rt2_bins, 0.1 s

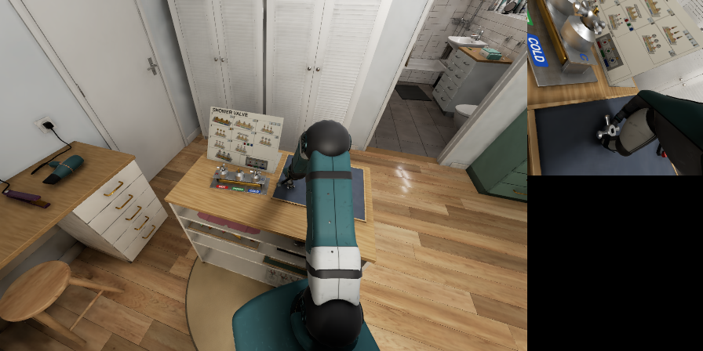R 615 -166 27, -1 -17 -98, 100 -6 0, 10, tips 15 29 124, 15 64 125, 7 44 67. Base. Head -16 46. Camera -8 150 775, 68 -19 -71, -28 -96 0

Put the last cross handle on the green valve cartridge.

0 128 128 128 139 126 113 255 128 128 128 128 128 128 128 128 128 128 128 128 128 128
